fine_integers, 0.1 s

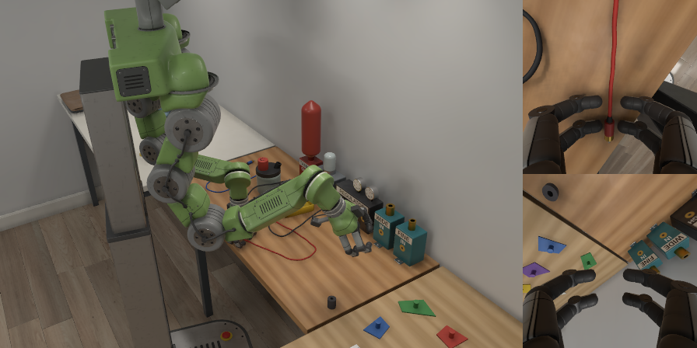R 483 -307 192, 57 -1 -82, 43 86 29, 34, tips 19 -25 131, 18 25 131, -18 24 131, -18 -25 130. L 223 49 -4, 0 -1 -100, -76 -65 0, 22, tips 18 20 129, 18 -17 129, -18 -17 129, -18 18 129. Base. Camera -49 -1303 1061, 22 83 -51, 96 -28 -5
48288,-30726,19187,6848,24511,2006,3365,1886,-2502,13085,1842,2463,13057,-1842,2438,13101,-1842,-2450,13040,22328,4946,-413,28463,-13196,68,2172,1823,2028,12925,1842,-1744,12908,-1842,-1734,12894,-1842,1832,12892,0,0,0

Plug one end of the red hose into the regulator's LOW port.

48314,-30719,19170,6849,24515,2005,3387,1883,-2580,13065,1842,2510,13063,-1842,2429,13109,-1842,-2485,13039,22317,5019,-567,28475,-13195,50,1056,1823,1536,12800,1842,-1144,12708,-1842,-1134,12694,-1842,1140,12662,-1,2,1
